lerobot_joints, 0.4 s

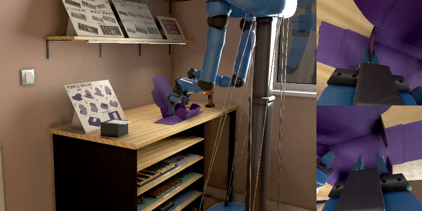R joints -13 2 101 1 -89 9, 485 -117 90, 24 8 -97, 8 -100 -6, 38. L joints -29 9 84 -15 -82 49, 496 49 43, 29 14 -95, 34 -94 -4, 7. Torso joints 845. Base. Camera -869 2057 493, 58 -80 -16, -81 -59 1
{"right_j1.pos": -12.7, "right_j2.pos": 2.1, "right_j3.pos": 100.9, "right_j4.pos": 1.5, "right_j5.pos": -88.9, "right_j6.pos": 8.9, "right_grip.pos": 40, "left_j1.pos": -28.8, "left_j2.pos": 8.5, "left_j3.pos": 83.7, "left_j4.pos": -15.1, "left_j5.pos": -81.9, "left_j6.pos": 49.1, "left_grip.pos": 8, "t1.pos": 845.1, "forward.pos": 0.0, "left.pos": 0.0, "turn_left.pos": 0.0}

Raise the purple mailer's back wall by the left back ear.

{"right_j1.pos": -6.8, "right_j2.pos": -9.0, "right_j3.pos": 112.9, "right_j4.pos": -1.5, "right_j5.pos": -74.4, "right_j6.pos": 2.7, "right_grip.pos": 47, "left_j1.pos": -27.0, "left_j2.pos": 8.3, "left_j3.pos": 81.3, "left_j4.pos": -11.3, "left_j5.pos": -78.8, "left_j6.pos": 47.1, "left_grip.pos": 0, "t1.pos": 844.2, "forward.pos": 0.7, "left.pos": -0.2, "turn_left.pos": 0.0}
